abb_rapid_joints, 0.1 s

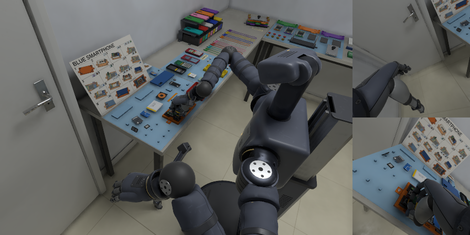R joints 97 48 -100 135 52 -83 97, 453 -139 36, 1 5 -100, 100 -10 1, 2, tips 18 33 107, 19 56 109, 6 43 66, -10 41 59, -21 41 54. L joints 86 100 -48 127 96 -87 29, 365 405 219, 0 0 -100, -100 0 0, 96, tips 15 12 123, 21 -106 124, 4 -106 125, -13 -107 122, -28 -104 102. Torso joints 542. Base. Camera 203 635 800, 23 -68 -69, -93 -37 7
T_ROB_R: MoveAbsJ [97.4,48.5,-100.4,134.5,52.3,-83.0,96.9], vmax, fine, tool0;
T_ROB_R: g_MoveTo 1.9;
T_ROB_R: Set_thumb [17.6,33.1,107.1];
T_ROB_R: Set_index [18.8,56.4,108.5];
T_ROB_R: Set_middle [6.1,43.4,65.6];
T_ROB_R: Set_ring [-9.6,41.1,58.7];
T_ROB_R: Set_little [-21.5,40.5,53.5];
T_ROB_L: MoveAbsJ [85.7,100.2,-48.0,126.7,96.1,-87.0,29.0], vmax, fine, tool0;
T_ROB_L: g_MoveTo 96.0;
T_ROB_L: Set_thumb [15.1,12.0,123.1];
T_ROB_L: Set_index [21.1,-105.7,124.2];
T_ROB_L: Set_middle [4.0,-106.2,125.3];
T_ROB_L: Set_ring [-12.5,-106.9,121.5];
T_ROB_L: Set_little [-28.1,-104.4,102.2];
Set_torso [541.6];
Set_base [0.0,0.0,0.0];

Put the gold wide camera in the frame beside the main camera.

T_ROB_R: MoveAbsJ [96.2,48.7,-100.7,134.7,51.6,-86.9,102.1], vmax, fine, tool0;
T_ROB_R: g_MoveTo 0.0;
T_ROB_R: Set_thumb [18.4,36.3,104.8];
T_ROB_R: Set_index [18.7,52.4,106.3];
T_ROB_R: Set_middle [6.1,43.5,65.5];
T_ROB_R: Set_ring [-9.6,41.2,58.6];
T_ROB_R: Set_little [-21.2,40.5,53.4];
